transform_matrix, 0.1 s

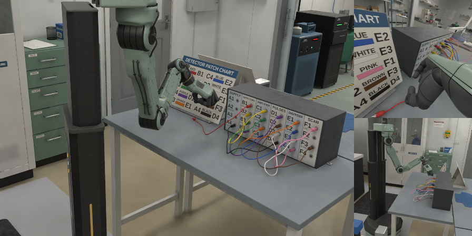R 533 375 126, 26 29 -92, 76 -65 1, 16, tips 22 32 129, 23 80 131, 8 53 89, -13 48 79. Base. Camera -266 -1411 831, 32 87 -37, 95 -32 4
matrix: 0.598 0.758 0.259 0.533 0.700 -0.652 0.293 0.375 0.391 0.006 -0.920 0.126; gripper: 0.016; thumb: 0.022 0.032 0.129; index: 0.023 0.080 0.131; middle: 0.008 0.053 0.089; ring: -0.013 0.048 0.079
base: 0.000 0.000 0.000

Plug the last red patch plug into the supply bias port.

matrix: 0.514 0.827 0.227 0.510 0.758 -0.562 0.331 0.419 0.401 0.002 -0.916 0.092; middle: 0.008 0.053 0.090
